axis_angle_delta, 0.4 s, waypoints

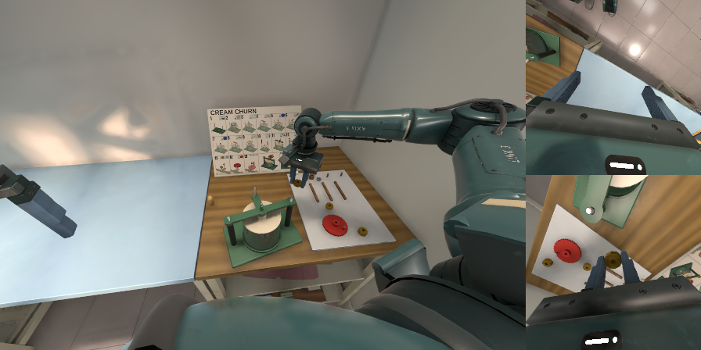R 445 -319 1008, 1 -1 -100, 84 55 0, 27. L 338 214 1201, 0 0 -100, 0 100 0, 110. Base. Camera 106 -35 1410, 69 -31 -66, -42 -91 0

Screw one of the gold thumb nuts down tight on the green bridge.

right position: -3.9 4.3 2.8; rotation: 0.01 0.02 1.00 22.3; gripper: 0.0
left position: 0.0 0.0 0.0
base: 0.0 0.0 0.0
